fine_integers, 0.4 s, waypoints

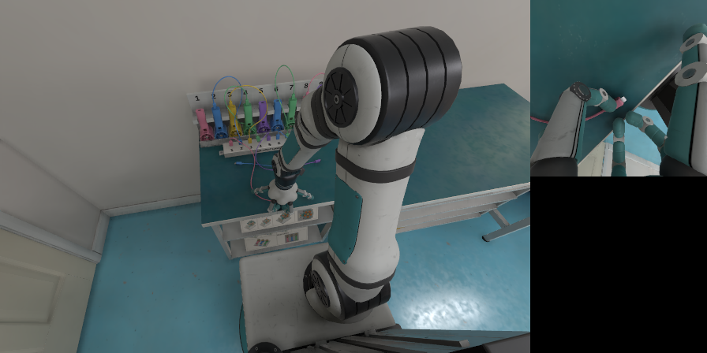R 377 49 7, -1 1 -100, -96 29 1, 21, tips 0 -19 132, 112 -36 129, 11 15 132, -10 15 133, -111 -36 131. Base. Head -10 56. Camera 12 175 756, 55 -10 -83, -17 -99 0
37699,4930,728,18709,-25232,-124,2087,0,-1851,13237,11224,-3644,12940,1095,1474,13238,-1047,1516,13273,-11107,-3632,13081,0,0,0,-1719,9731

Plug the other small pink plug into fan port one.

37714,5003,1022,18711,-25228,-124,2079,0,-1886,13259,11235,-3638,12931,1112,1494,13256,-1057,1543,13291,-11294,-3693,12888,-2,-4,-3,-1724,9730
